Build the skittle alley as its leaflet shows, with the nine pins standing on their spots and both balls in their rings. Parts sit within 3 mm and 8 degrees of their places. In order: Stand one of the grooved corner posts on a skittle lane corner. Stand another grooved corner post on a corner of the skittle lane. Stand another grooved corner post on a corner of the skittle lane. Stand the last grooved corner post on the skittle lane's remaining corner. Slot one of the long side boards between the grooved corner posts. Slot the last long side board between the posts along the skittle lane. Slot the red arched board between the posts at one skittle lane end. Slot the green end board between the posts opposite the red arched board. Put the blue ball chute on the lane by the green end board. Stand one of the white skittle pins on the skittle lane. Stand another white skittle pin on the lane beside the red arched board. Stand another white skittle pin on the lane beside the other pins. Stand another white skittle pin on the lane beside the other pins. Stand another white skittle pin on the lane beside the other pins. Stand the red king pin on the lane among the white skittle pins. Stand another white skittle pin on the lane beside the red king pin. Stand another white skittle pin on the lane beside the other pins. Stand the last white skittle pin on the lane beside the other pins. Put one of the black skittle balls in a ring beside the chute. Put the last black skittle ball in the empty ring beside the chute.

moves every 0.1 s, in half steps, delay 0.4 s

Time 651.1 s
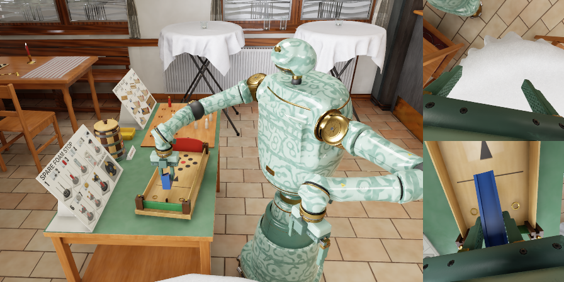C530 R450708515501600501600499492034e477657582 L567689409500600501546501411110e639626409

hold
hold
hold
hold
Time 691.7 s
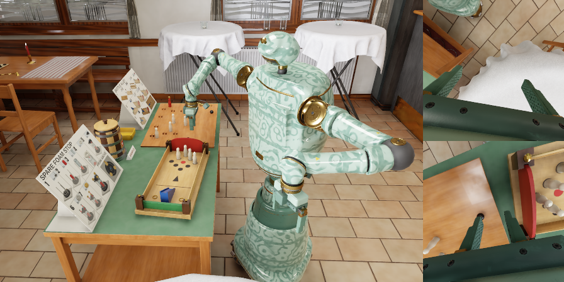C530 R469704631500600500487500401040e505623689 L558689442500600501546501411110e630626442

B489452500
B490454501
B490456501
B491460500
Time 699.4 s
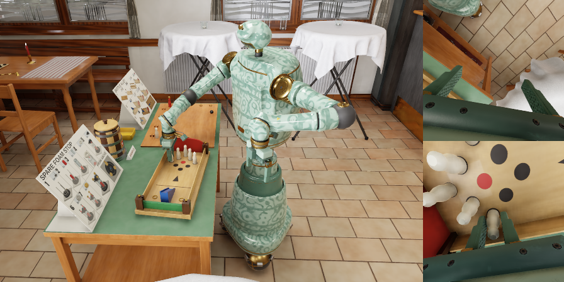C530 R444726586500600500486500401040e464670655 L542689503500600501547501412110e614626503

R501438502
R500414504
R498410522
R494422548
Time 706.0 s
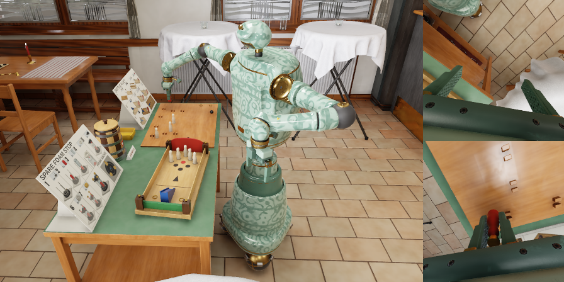C530 R421715757499600501487501401020e486628749 L542689503500600501547501412110e614626503

R524488390e491508496
R525488392e488516495
R523488393
R521488394
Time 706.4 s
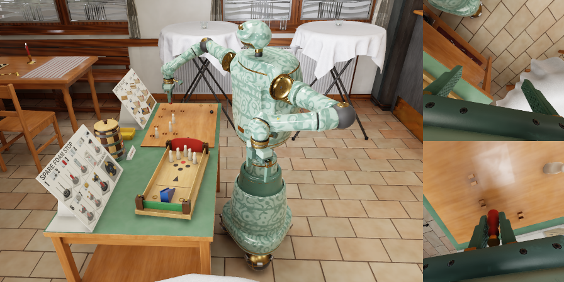C530 R426711734500600501487500401020e489622750 L542689503500600501547501412110e614626503

R524490395499502498500
R524490395
R523490393
R523490393
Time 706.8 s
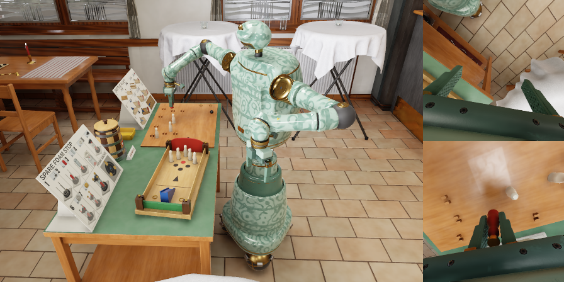C530 R431709711500600500487500401020e487626749 L542689503500600501547501412110e614626503

R524490395
R524492395
R524492395
R525490394
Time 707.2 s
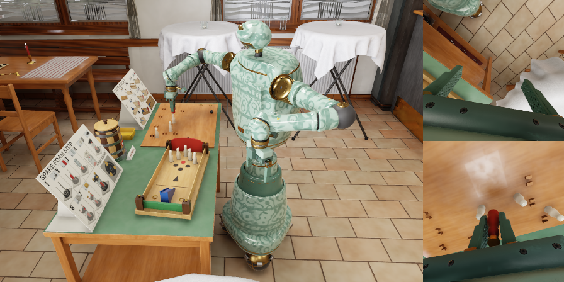C530 R437706687500600500486500401020e480639744 L542689503500600501547501412110e614626503

R525490394
R524490395
R524490395
R524488395
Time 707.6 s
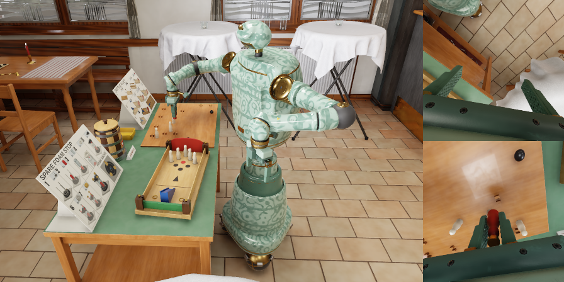C530 R442704664500600500486500401020e469654731 L542689503500600501547501412110e614626503

R524488395
R524490395e478506398
R524492395e487506398
R524492395e493502397
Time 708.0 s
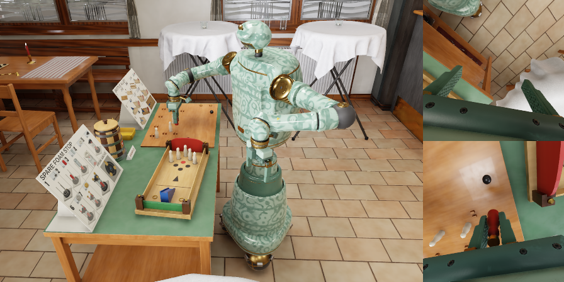C530 R447702641500600501486501401020e459659711 L542689503500600501547501412110e614626503

R524500395e500504398
R523512398e511512401
R522528400e523522406
R521542407e536532413
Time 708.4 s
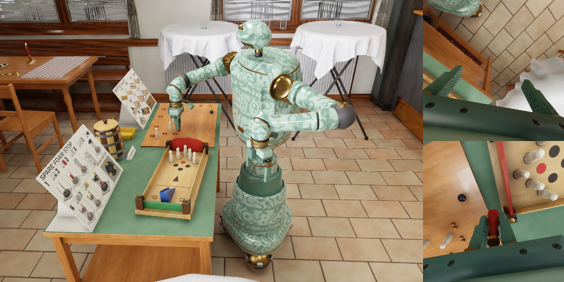C530 R452700617500600501486501401020e453659688 L542689503500600501547501412110e614626503

R516562428
R511576456
R503574480
R500560496
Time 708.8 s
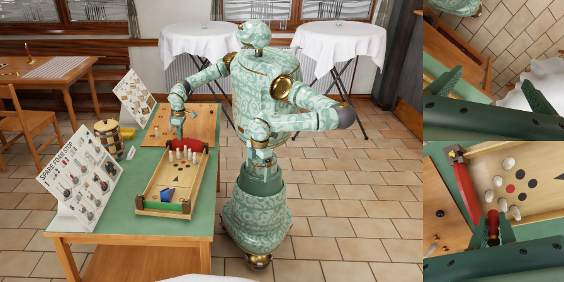C530 R457703595500600501486501401020e455661665 L542689503500600501547501412110e614626503

R499538503
R499516503
hold
hold
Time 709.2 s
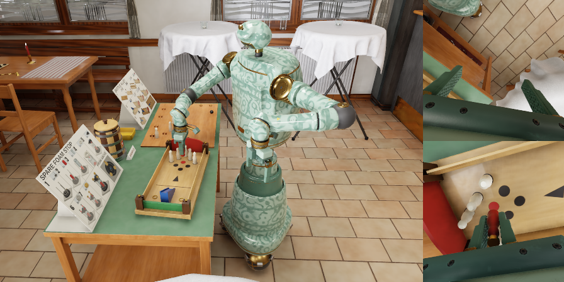C530 R460717583500600501486501401020e463670655 L542689503500600501547501411110e614626503

hold
R501508502
R502516504
R502518504
R501516502
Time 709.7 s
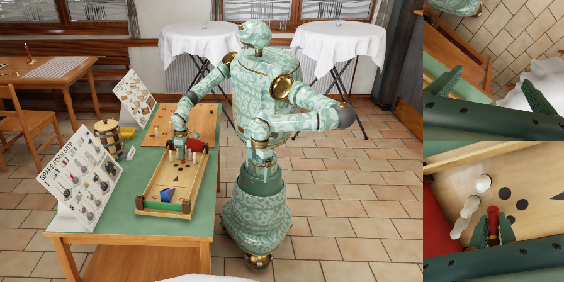C530 R460722583500600500486500401020e465672655 L542689503500600501547501412110e614626503

hold
R500502500
hold
hold
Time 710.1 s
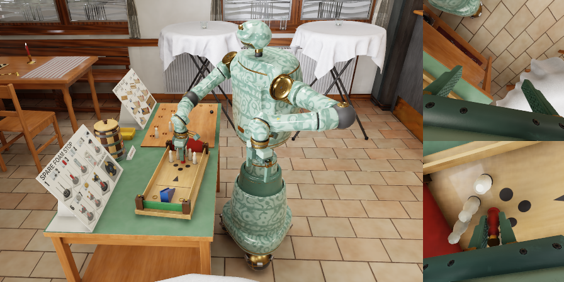C530 R460725584500600500486500401020e466674656 L542689503500600501547501412110e614626503

R500500500
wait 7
R500500500500500500520
hold
hold
hold
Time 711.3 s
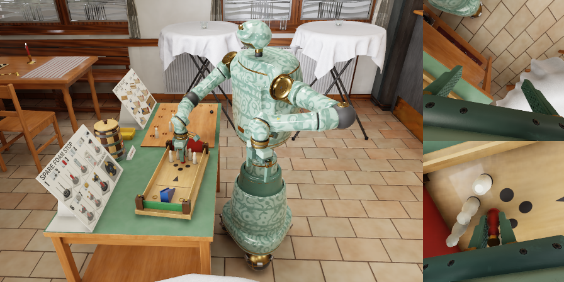C530 R460726583500600500486500401020e466674655 L542689503500600501547501412110e614626503

R501494502
R501476502
R501452502
R500426500
R500410504
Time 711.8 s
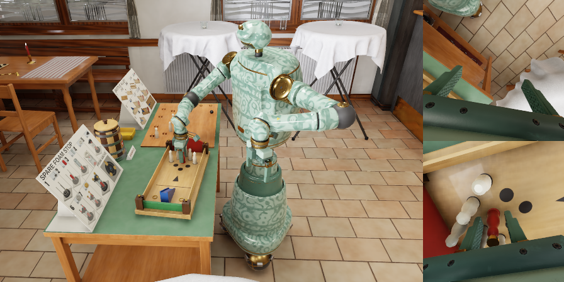C530 R460726583500600500486500401040e466674655 L542689503500600501547501412110e614626503

R494408523
R487422548
R478454575e470474568
R472484594e479496588
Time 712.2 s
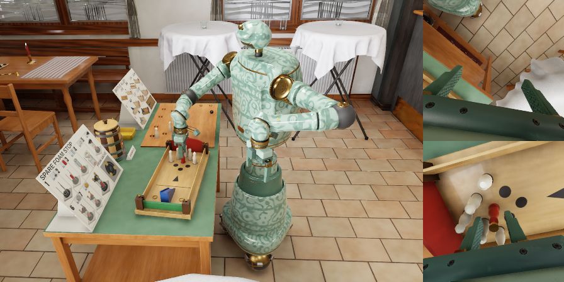C530 R460716584500600500486500401040e463669656 L542689503500600501547501412110e614626503

R472502601e488506597
R471508599e494506596
R471510599e501506597
R470510602e508504597
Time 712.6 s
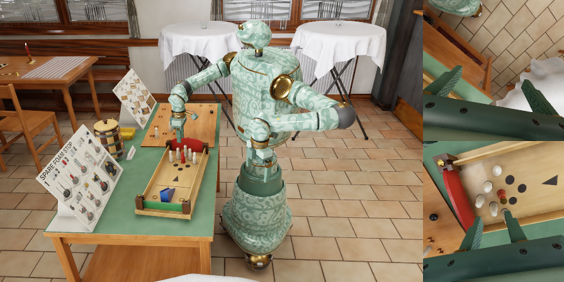C530 R457700593499600500486500401040e455660664 L542689503500600501547501412110e614626503

R470510602e515502596
R472510601e520500594
R471510599e525496591
R469510600e531492588
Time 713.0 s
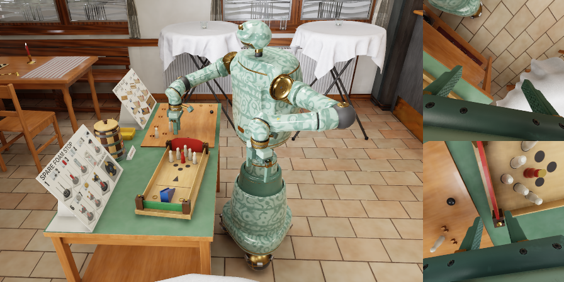C530 R450701614500600500486500401040e454661686 L542689503500600501547501412110e614626503

R471510599e533488584
R471508599e536484581
R471508599e537480575
R472512596e538476568
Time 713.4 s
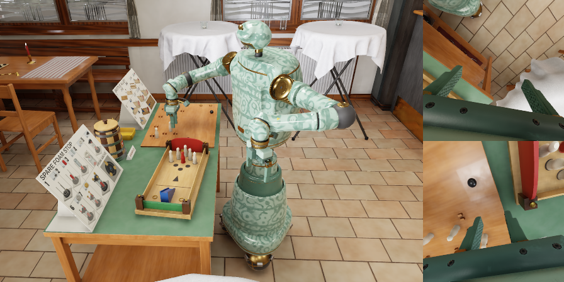C530 R444704636500600500486500401040e458661706 L542689503500600501547501412110e614626503

R475520586e536480556
R480528569
R487534543
R493530517
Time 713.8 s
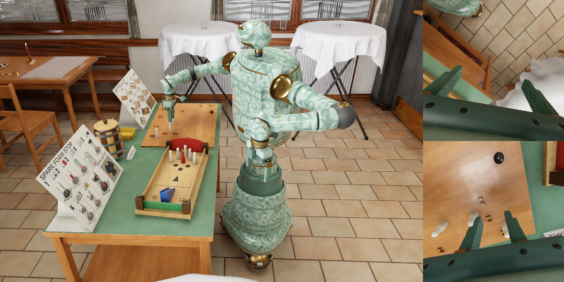C530 R437706658500600500486500401040e466658724 L542689503500600501547501412110e614626503

R498518505
hold
hold
R502502499
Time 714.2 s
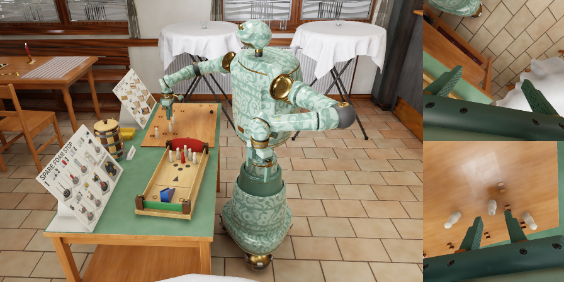C530 R433712673500600500486500401040e472655733 L542689503500600501547501412110e614626503

R500518500
R500538500
R500552500
R501556502
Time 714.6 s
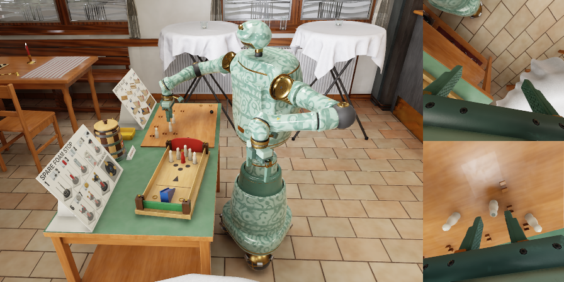C530 R432714673500600500486500401040e473656733 L542689503500600501547501412110e614626503

R501548502
R500536500
R500520500
hold
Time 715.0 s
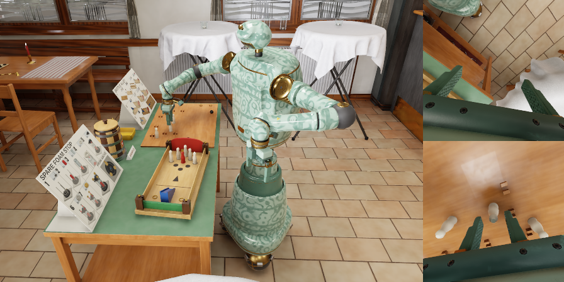C530 R432721673501600500486500401040e473659732 L542689503500600501547501412110e614626503

hold
hold
R500498500500500500460
hold
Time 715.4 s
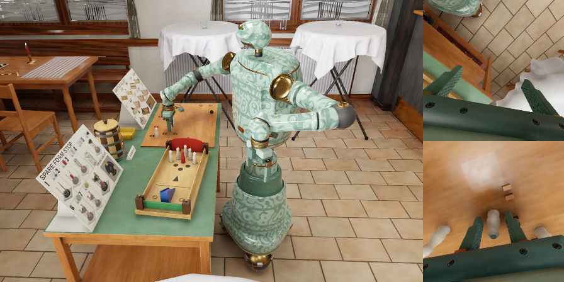C530 R432730673501600500486500401040e474663731 L542689503500600501547501412110e614626503

hold
hold
R501486502
R502464499
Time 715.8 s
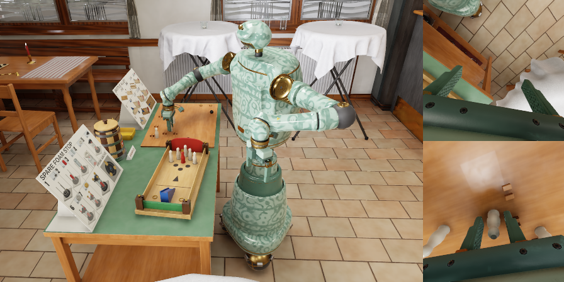C530 R432730673500600500486500401024e474663731 L542689503500600501547501412110e614626503

R504442486
R508430464500500500500
R512436437
R518456414
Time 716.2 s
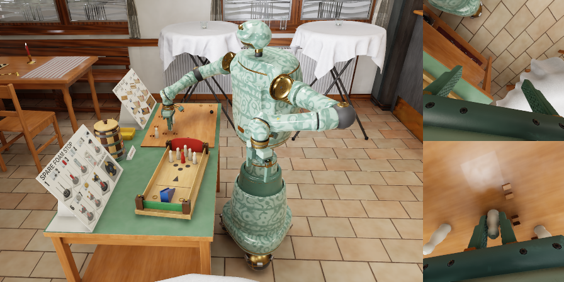C530 R432727674500600500486500401021e474662731 L542689503500600501547501412110e614626503

R520468401
R518470398
R519472399e461514417
R521472398e466510414
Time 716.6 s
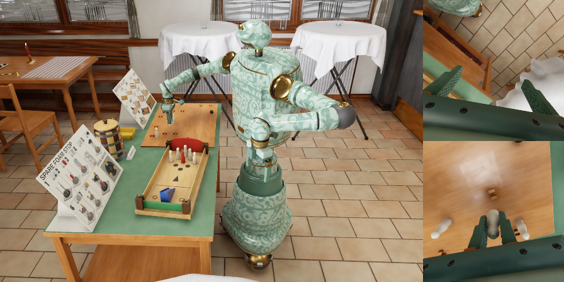C530 R434714663500600500486500401021e470659728 L542689503500600501547501412110e614626503

R521472398e467500411
R519470399e470492409
R519474399e476490407
R520480397e484490405
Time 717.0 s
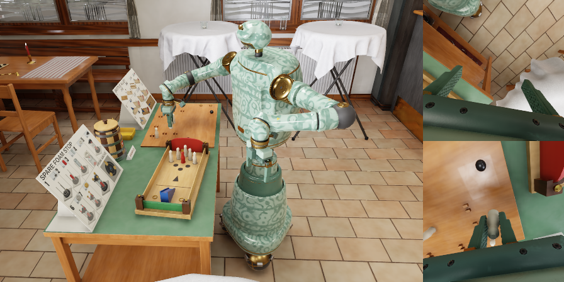C530 R439708641500600501486501401021e461663712 L542689503500600501547501412110e614626503

R522490396e493496402
R520498397e503502403
R520508397e514506402
R518514398e523508402
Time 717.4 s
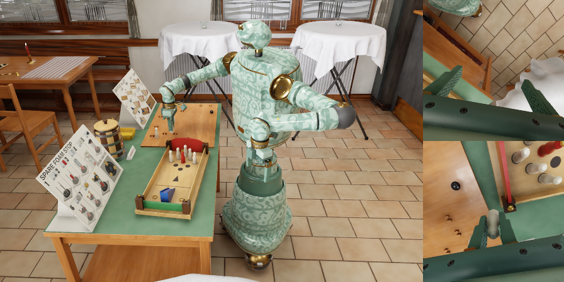C530 R443702619500600501486501401021e454661691 L542689503500600501547501412110e614626503

R520524401e532512406
R519534404e538516410
R514552427496500502500
R506572461
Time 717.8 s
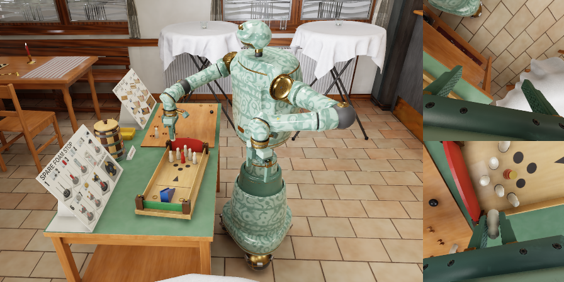C530 R447702596500600501486501401021e455661668 L542689503500600501547501412110e614626503

R502572487
R500558500
R499536503
R499516503
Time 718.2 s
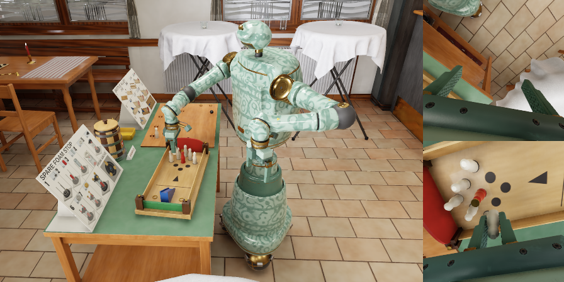C530 R451712577500600501486501401021e462663649 L542689503500600501547501412110e614626503

R499504503
hold
hold
R500510500
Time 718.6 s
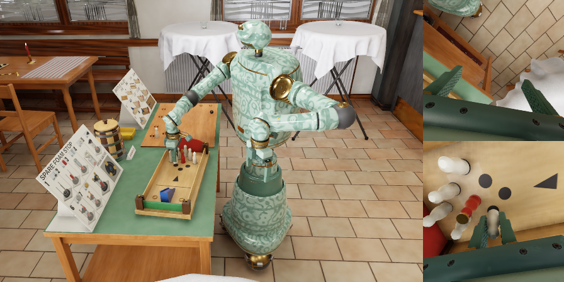C530 R451722577500600500486500401021e466669647 L542689503500600501547501411110e614626503

R500518500
R501518502
R500512500
R500506500
hold
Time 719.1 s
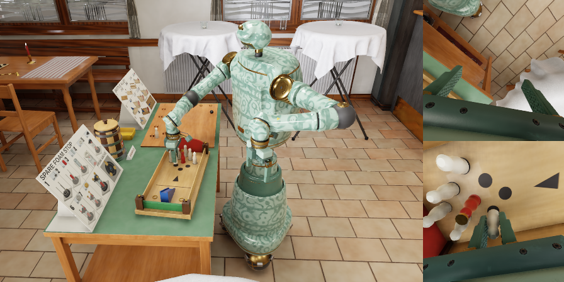C530 R451723577500600500486500401021e467670648 L542689503500600501547501412110e614626503

hold
R501502502500500500519
hold
hold
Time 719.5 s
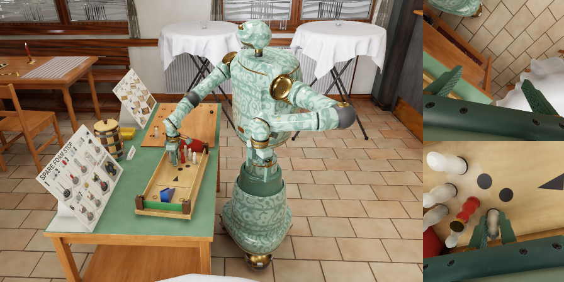C530 R451726577500600500486500401021e468670647 L542689503500600501547501412110e614626503

R498500501
R498488501
R500464500
R501438502
R501416502
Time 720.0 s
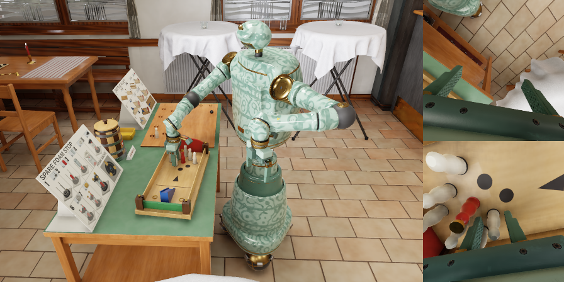C530 R451726577500600500486500401040e468671647 L542689503500600501547501412110e614626503

R495412516
R481420542
R470446568
R462476586
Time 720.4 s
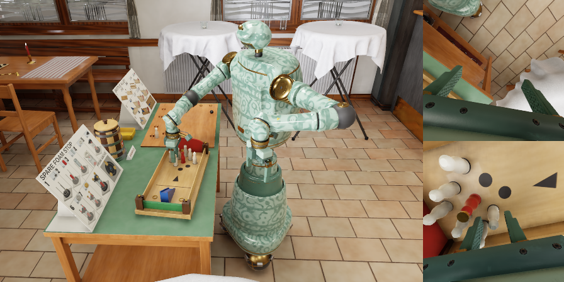C530 R451719577499600500486500401040e466668648 L542689503500600501547501412110e614626503

R457498595e479506584
R457506595e487512583
R457506595e492508583
R456506598e495506582
